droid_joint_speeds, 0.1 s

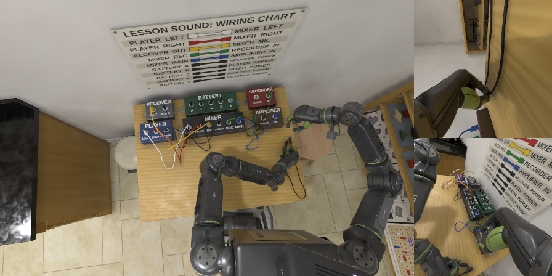R joints 66 41 -49 93 94 -79 -6, 494 -128 1062, -24 18 -96, 57 82 2, 6, tips 15 32 124, 16 62 126, 7 44 75, -9 40 66, -22 39 59. L joints 67 -1 -115 91 -6 -56 36, 440 -170 843, 78 3 -62, -7 100 -4, 0, tips 18 -40 125, 27 -49 125, 7 -44 64, -10 -41 57, -22 -41 51. Torso joints 466. Base. Camera 251 217 1965, 21 0 -98, 1 -100 0

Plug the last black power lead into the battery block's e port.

[-0.17, 0.19, -0.05, 0.42, -0.31, 0.17, -0.61, 0.94, 0.000, 0.000, 0.000, 0.000, 0.000, 0.000, 0.000, 0.000, 0.000, 0.000, 0.000, 0.000, 0.000, 0.000, 0.000, 0.16, 0.07, 0.10, 0.36, 0.17, -0.34, -0.15, 1.00, 0.000, 0.000, 0.000, -0.002, -0.013, 0.010, 0.000, 0.000, 0.000, -0.010, -0.007, -0.008, 0.000, 0.000, 0.000, 0.001, 0.000, 0.000, 0.00]
